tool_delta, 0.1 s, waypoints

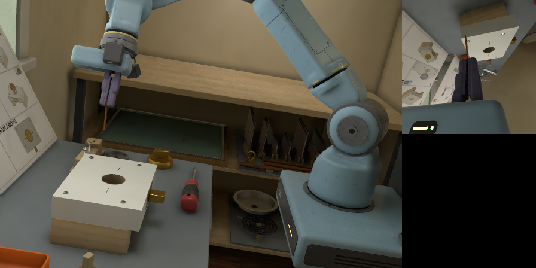R -133 241 812, -3 88 -47, 100 1 -5, 1. Camera 411, 5 33 94, 99 -16 0

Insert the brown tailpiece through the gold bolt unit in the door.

R452522514499500500499
